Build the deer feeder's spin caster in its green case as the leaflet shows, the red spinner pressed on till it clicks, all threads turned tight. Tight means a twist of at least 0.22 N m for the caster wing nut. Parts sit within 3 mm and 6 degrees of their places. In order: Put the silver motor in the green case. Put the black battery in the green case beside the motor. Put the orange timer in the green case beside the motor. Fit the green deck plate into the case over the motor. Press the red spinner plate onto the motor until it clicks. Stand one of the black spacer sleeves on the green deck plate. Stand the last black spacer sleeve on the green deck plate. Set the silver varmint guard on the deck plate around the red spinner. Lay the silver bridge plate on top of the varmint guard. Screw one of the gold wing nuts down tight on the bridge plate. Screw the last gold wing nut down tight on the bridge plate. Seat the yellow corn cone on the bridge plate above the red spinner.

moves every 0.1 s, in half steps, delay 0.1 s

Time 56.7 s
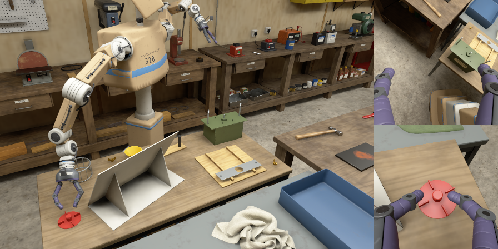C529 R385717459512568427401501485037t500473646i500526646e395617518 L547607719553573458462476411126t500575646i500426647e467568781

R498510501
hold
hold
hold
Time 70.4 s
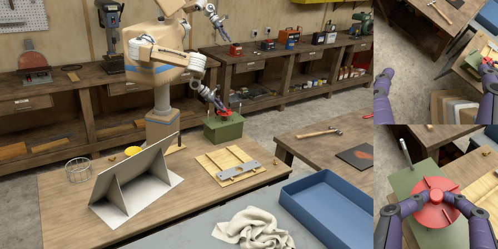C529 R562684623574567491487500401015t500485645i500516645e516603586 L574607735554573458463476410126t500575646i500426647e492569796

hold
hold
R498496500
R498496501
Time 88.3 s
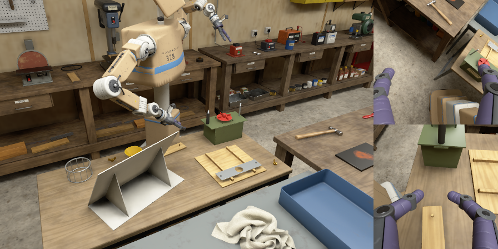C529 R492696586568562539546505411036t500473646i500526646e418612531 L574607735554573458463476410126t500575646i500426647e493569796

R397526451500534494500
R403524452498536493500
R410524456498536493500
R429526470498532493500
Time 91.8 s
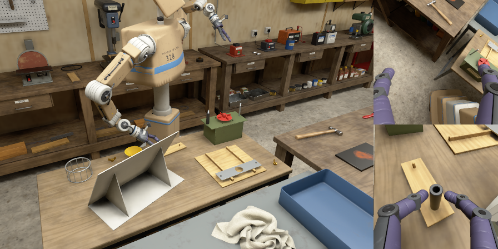C529 R471715573581558510512500401016t500484646i500517647e407625544 L573607735554573458463476410126t500575646i500426647e493569796

Rt500505498i500496498
Rt500511495i500488494
R500498500t500516493i500479490
Rt500516493i500477489
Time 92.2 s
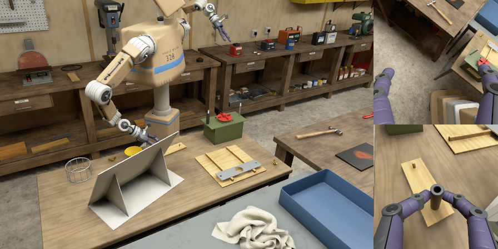C529 R471715573581558510512500401013t500486646i500515646e407625544 L573607735554573458463476410126t500575646i500426647e493569796

Ri500477489
hold
R500484500
R500460500e508474477
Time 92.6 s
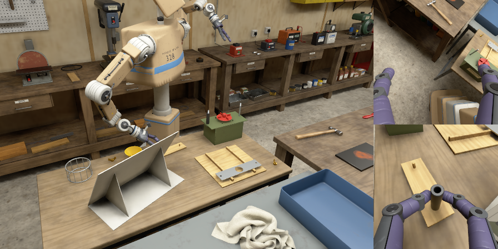C529 R471714573581558510512500401012t500487646i500515646e407625544 L573607735554573458463476410126t500575646i500426647e493569796

R512434503500496498500
R534416503502492499500
R560416509502488499500
R583424513503488497500
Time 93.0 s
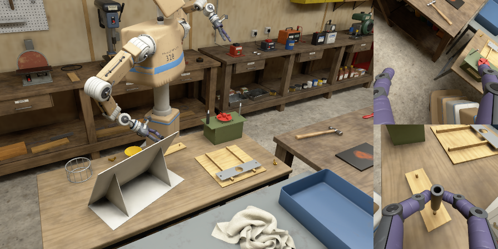C529 R476701574581558513516501401012t500487646i500515646e411614535 L573607735554573458463476410126t500575646i500426647e493569796

R596438520503490497500
R601448524503490497500
R603454526500490498500
R602458528500492498500
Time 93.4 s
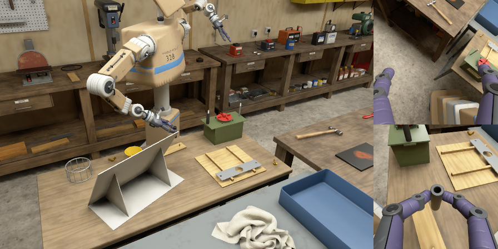C529 R495690578581556520523502403012t500487646i500515646e416613532 L574607735554573458463476410126t500575646i500426647e493569796

R602462530502492499500
R601464534502494499500
R604464537500494500500
R603464541500496500500
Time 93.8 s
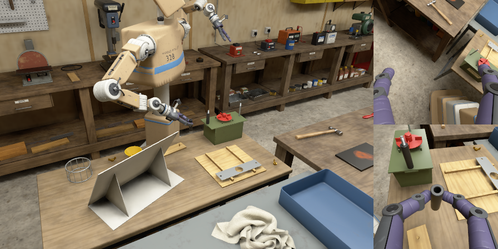C529 R517682585580555524527502404012t500487646i500515646e424623533 L574607735554573458463476410126t500575646i500426647e493569796

R599466542500496500500
R599466548502496500500
R595466549
R596466552500498500500
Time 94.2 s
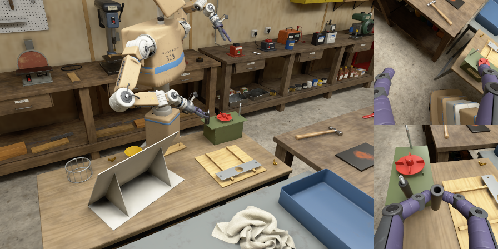C529 R538676594579555526530502405012t500487646i500515646e442634537 L574607735554573458463476410126t500575646i500426647e493569796

R593466557e616528532
R590466560
R587468562
R584468565500502500500
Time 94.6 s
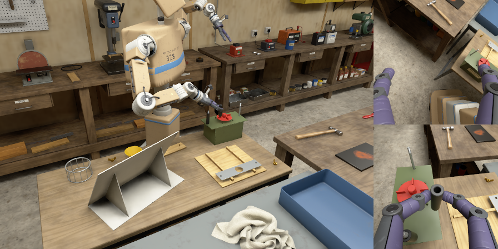C529 R557670606579555526530502405012t500487646i500515646e465639545 L574607735554573458463476410126t500575646i500426647e492569796

R583466571
R578466574498504501500e585524596
R577468578498506501500e571532617
R570474582498508501500e563518615
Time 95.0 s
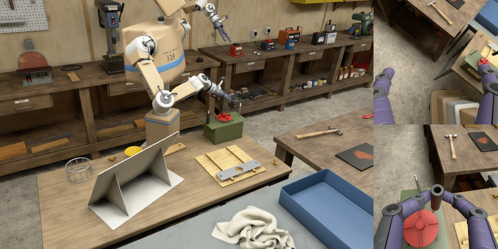C529 R575664621579556524528501404012t500487646i500515646e483644564 L574607735554573458463476410126t500575646i500426647e492569796

R557486576498510501500e560496588
R542500562498512501500e553482561
R522508537
R507504514500504500500
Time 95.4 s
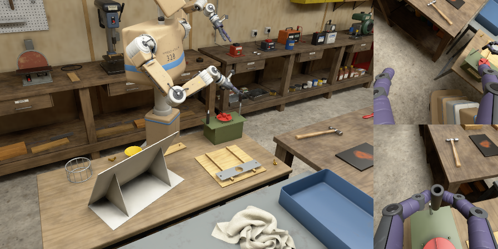C529 R587662635580558518522500402012t500487646i500515646e493642578 L574607735554573458463476410126t500575646i500426647e492569796

hold
hold
hold
hold
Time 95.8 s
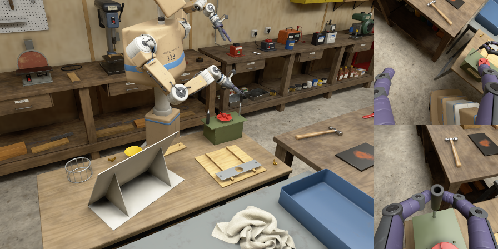C529 R587663636580558517521500402012t500487646i500515646e494642579 L574607735554573458463476410126t500575646i500426647e492569796

hold
R494496499
R495496497
hold
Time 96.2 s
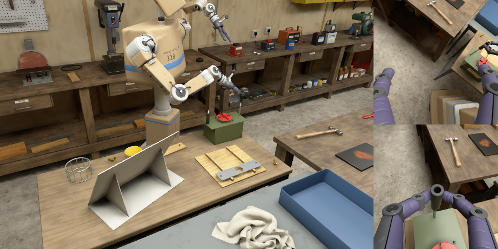C529 R587663636580558517521500402012t500487646i500515646e493642579 L574607735554573458463476410126t500575646i500426647e492569796

hold
hold
R498508501
R498516501
R498518501
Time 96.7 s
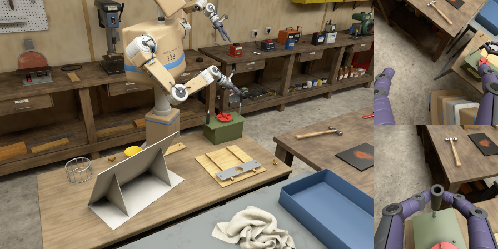C529 R587664636580558517521500402012t500487646i500515646e493642578 L574607735554573458463476410126t500575646i500426647e492569796

R496514499
hold
hold
hold
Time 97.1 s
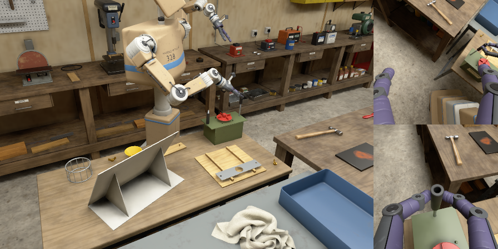C529 R587667636580558517521500402012t500487646i500515646e493642578 L574607735554573458463476410126t500575646i500426647e492569796

R498518500
R498538500
R496552499501500502500
R496556499e497502503
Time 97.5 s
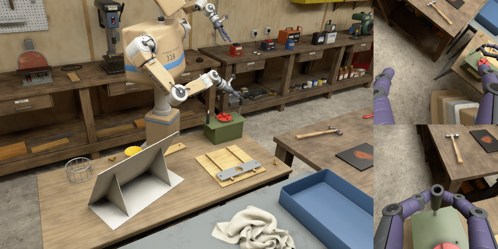C529 R587672636580558517521500402012t500487646i500515646e492643578 L574607735554573458463476410126t500575646i500426647e492569796

R496560499e499502506
R497558497e498504508
R496548499
R496530499
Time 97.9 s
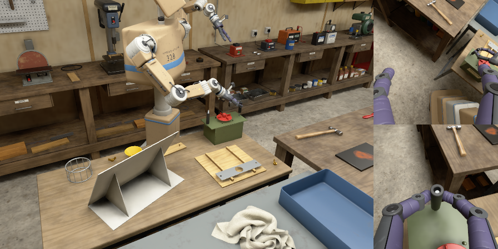C529 R587686636579558517521501402012t500487646i500515646e491644579 L574607735554573458463476410126t500575646i500426647e492569796

R496516499
hold
hold
hold
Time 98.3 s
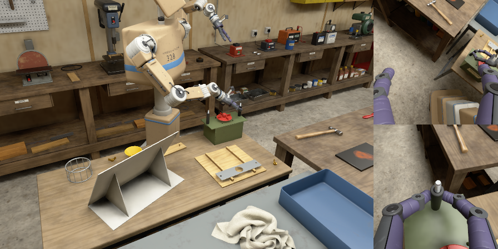C529 R587688636579558517521501402012t500487646i500515646e491644580 L574607735554573458463476410126t500575646i500426647e492569796

R496498499t500508497i500488496
Rt500499500i500499500
Rt500498500i500502500
R496494499t500496500i500504500
R488472497t500489500i500510500
R478448490496498499500t500477500i500523500
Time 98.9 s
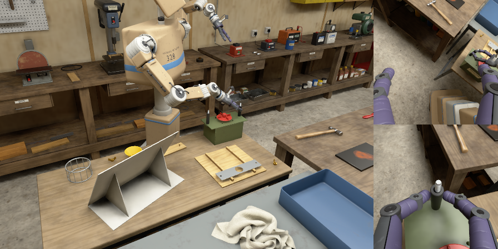C529 R586685636579558517521501402029t500477646i500523646e491645579 L574607735554573458463476410126t500575646i500426647e492569796

R464430470474482497500t500469500i500531500e499482448
R456426445451462498500t500465500i500536500e502470428
R454430420441456495500t500464500i500536500e495466422
R452440405443456496500t500477500i500525499e486468426
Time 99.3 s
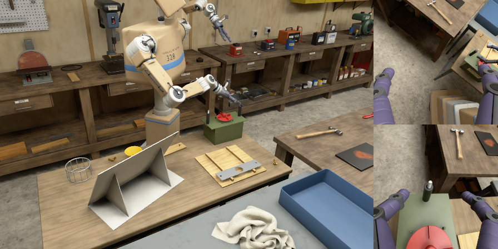C529 R578673627577561517540475412107t500437647i500561648e489640566 L574607735554573458463476410126t500575646i500426647e492569796

R451452401447460497500e483466430
R450458396449462499500t500496499e483458430
R448464396451464500500t500498499e481450429
R447466393452464500500e474444425
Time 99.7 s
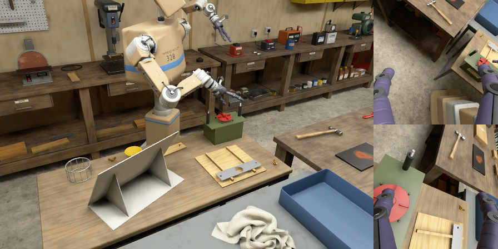C529 R568664607574565515559446440126t500425646i500573647e484632551 L574607735554573458463476410126t500575646i500426647e492569796

R446470397454466501500e467444428
R444472395454466501500e452442428
R440472394454466501500
R439474398456468501500
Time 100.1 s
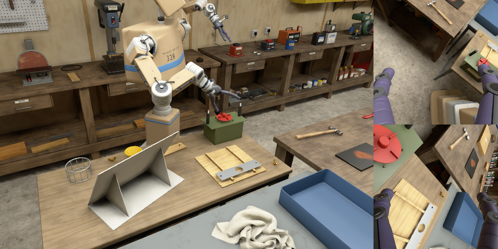C529 R558659586572569511569432475126t500425646i500573647e474621536 L574607735554573458463476410126t500575646i500426647e492569796

R435476399456468501500
R435478399456468501500
R433480400456468503500
R432482404456468503500
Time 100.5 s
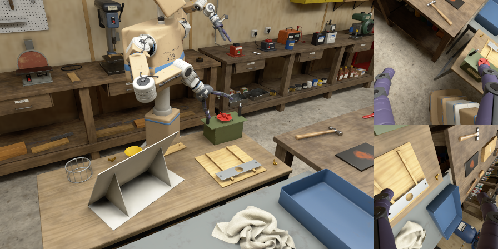C529 R545654566570572505571430512126t500425646i500573647e457611526 L574607735554573458463476410126t500575646i500426647e492569796

R429482405456468503500
R428484411458470504500
R423484412457470506500
R419486413457470508500
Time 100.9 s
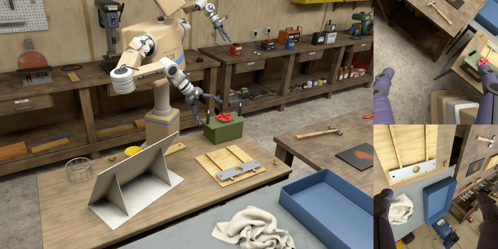C529 R530651547567574498566442548126t500425646i500574647e435598523 L574607735554573458463476410126t500575646i500426647e492569796

R420488418456470509500
R416490418456470509500
R411492421456470511500e416416536
R408494425455472513500
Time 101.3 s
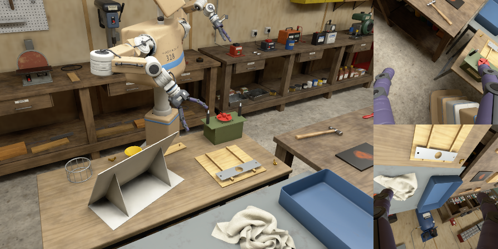C529 R513650530563576488556465575126t500425646i500574647e417581528 L574607734554573458463476410126t500575646i500426647e493569796

R405496428455472515500
R405498436457472516500
R400500439458472520500
R398502445459474523500
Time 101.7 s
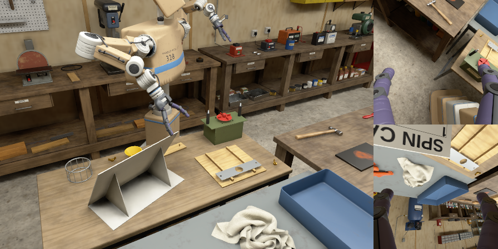C529 R494650516558578477542496591126t500425646i500574647e404568538 L573607735554573458463476410126t500575646i500426647e493569796

R395506450459476524500
R395508457460476527500
R390510462462478529500
R389514467463480532500
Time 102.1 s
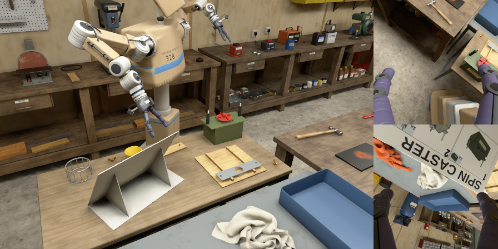C529 R472652506549579464524528593126t500425646i500574647e397561548 L573607735554573458463476410126t500575646i500426647e493569796

R387518475464480534500
R387520483468482537500
R387524492471484540500
R391526499475486541500
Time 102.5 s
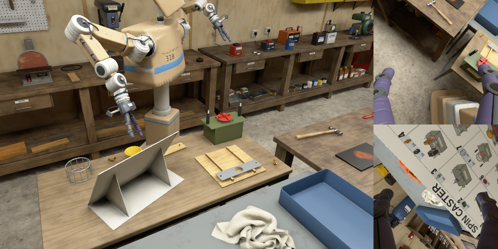C529 R448656502534580450502552585126t500425646i500574647e391559556 L573607735554573458463476410126t500575646i500426647e493569796

R392530503479488542500e476506529
R392532510483490543500e477512527
R395536516487494544500e481512518
R395540523489494545500e496506499
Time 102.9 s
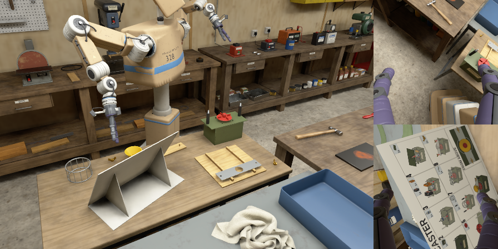C529 R426663503514580442479560577126t500425646i500574647e387561562 L573607735554573458463476410126t500575646i500426647e493569796

R398542528495496544500e511502480
R399546532499498545500e513508472
R404550535503500544500e507526473
R409554541506500543500
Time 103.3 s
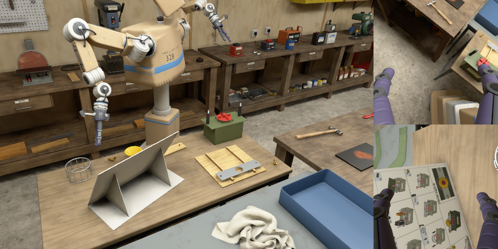C529 R404672510491580440460552576126t500425646i500574647e388563558 L573607735554573458463476410126t500575646i500426647e493569796

R412556544510502542500
R416562545512506540500
R425570545517508539500
R433576545522508537500
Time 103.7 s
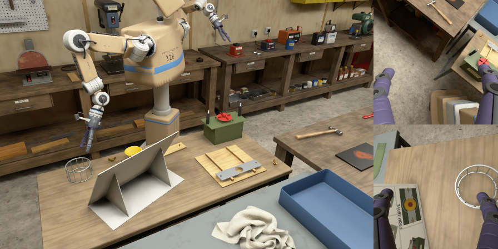C529 R386685519467579448450533580126t500425646i500574647e390573550 L573607735554573458463476410126t500575646i500426647e493569796

R442584541526510536500e593584394
R452586535529512532500e642606382
R467580523527512525500
R484566514520512520500
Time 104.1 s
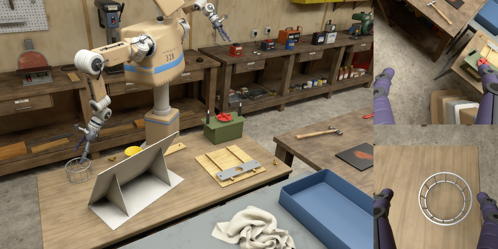C529 R376703526448578464450507586126t500425646i500574647e413593530 L573607734554573458463476410126t500575646i500426647e493569796

R496538509512508511500
hold
hold
hold
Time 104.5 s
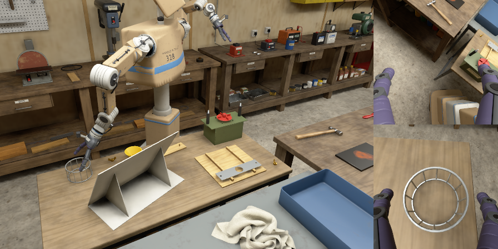C529 R375708527444577469453500588126t500425646i500574647e421600527 L573607735554573458463476410126t500575646i500426647e493569796

hold
hold
hold
R501500502
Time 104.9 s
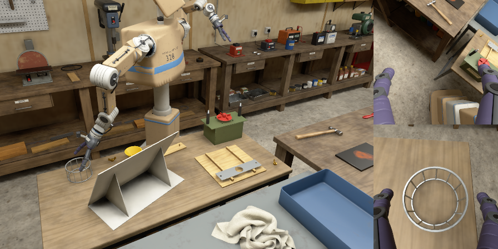C529 R375708527443577470453500588126t500425646i500574647e421600527 L573607734554573458463476410126t500575646i500426647e493569796

hold
hold
hold
R500510500e504512501
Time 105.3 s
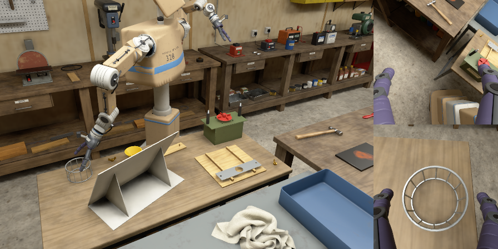C529 R375708527443577470453500588126t500425646i500574647e422600527 L573607735554573458463476410126t500575646i500426647e493569796

R498524500e512528501
R494530499e516534502
R494528499e514534503
R496516499
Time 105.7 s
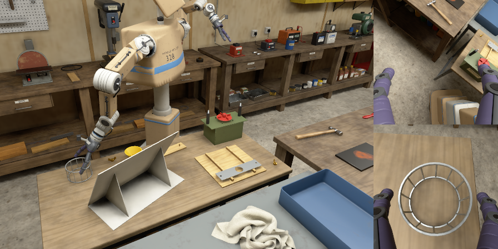C529 R374713527443577470453500588126t500425646i500574647e424606527 L573607735554573458463476410126t500575646i500426647e493569796

hold
hold
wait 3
R500496502
hold
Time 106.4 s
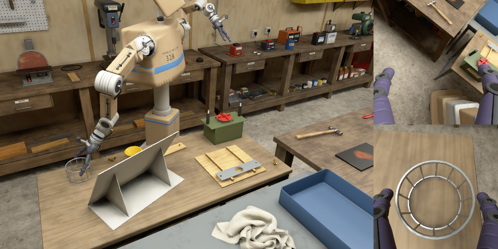C529 R374714527443577470453500588126t500425646i500574647e424607527 L573607735554573458463476410126t500575646i500426647e493569796

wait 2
Rt500512500i500488500
R498498500t500505502i500494502
Rt500502500i500498500
Rt500501500i500497500
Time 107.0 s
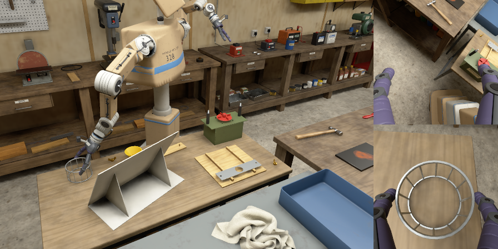C529 R374714527443577470453500588120t500431647i500568647e424607527 L573607735554573458463476410126t500575646i500426647e493569796

R500498500t500507501i500487502
Rt500512502i500480503
Rt500514503i500479503
Rt500515502i500478502
R502484500
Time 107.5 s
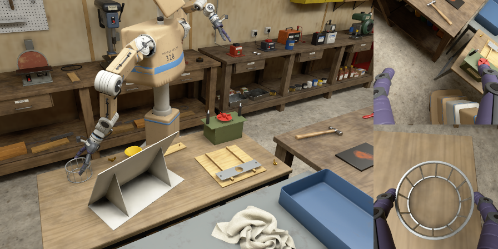C529 R374714527443577470453500588114t500433647i500564648e424607527 L573607735554573458463476410126t500575646i500426647e493569796

R502458500498496501500
R507428496497488503500
R520406487493478502500
R535398476491470504500
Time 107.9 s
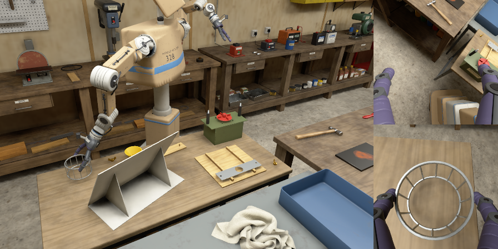C529 R375704526444576466448500586114t500433646i500564647e416594528 L573607734554573458463477410126t500575646i500426647e493569796

R545400468491468504500
R556406461491468504500
R563412456491470502500
R569416456491470502500
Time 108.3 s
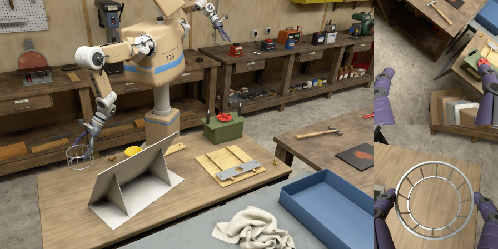C529 R385685519452572450431504573114t500433646i500564647e405577535 L573607735554573458463476410126t500575646i500426647e493569796

R574416453491468502500
R576420453489470501500
R580424454490470499500
R583426457492470498500
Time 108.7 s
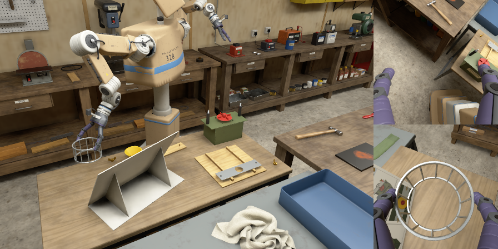C529 R400669509463568437418507556114t500433646i500564647e402567541 L573607735554573458463476410126t500575646i500426647e493569796

R583428459492470498500
R587430460492468498500e496474517
R589432461492468498500e494480517
R588436463492468498500e494484517
